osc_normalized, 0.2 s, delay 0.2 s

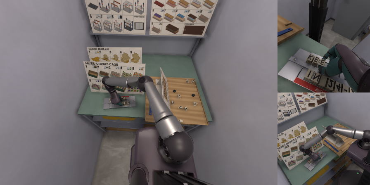R 407 322 38, 5 -38 -92, -99 -17 1, 9, tips 15 31 124, 15 64 125, 6 45 63, -10 43 56, -22 42 51. Base. Head 3 57. Camera 13 159 842, 54 2 -84, 5 -100 0

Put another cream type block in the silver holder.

[0.000, 0.000, 0.000, 0.000, 0.000, 0.000, 0.70, 0.005, -0.030, 0.002, -0.001, 0.037, 0.002, 0.000, 0.000, 0.000, 0.000, 0.000, 0.000, 0.000, 0.000, 0.000, 0.000, 0.000, 0.000, 0.000, 0.000]
